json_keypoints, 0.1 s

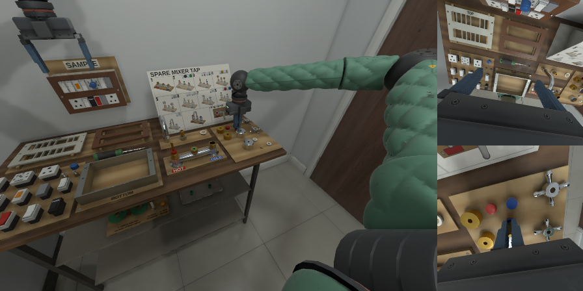R 732 -386 883, 0 0 -100, 1 -100 0, 7. L 828 185 1176, 0 0 -100, 0 -100 0, 110. Base. Head -23 38. Camera 142 -36 1294, 72 -31 -62, -39 -92 0
{"right": {"points": [732.5, -386.2, 1002.8, 732.2, -372.9, 882.8, 732.6, -400.1, 882.9]}, "left": {"points": [827.8, 184.7, 1296.2, 827.5, 120.0, 1176.0, 827.5, 250.0, 1176.3]}, "base": [0.0, 0.0, 0.000], "head": [-0.402, 0.663]}

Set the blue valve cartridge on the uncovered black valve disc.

{"right": {"points": [732.1, -385.3, 1006.4, 731.9, -375.7, 886.4, 732.2, -395.7, 886.4]}, "left": {"points": [827.8, 185.0, 1296.1, 827.6, 120.1, 1176.1, 827.6, 250.1, 1176.2]}, "base": [0.1, -0.1, 0.000]}
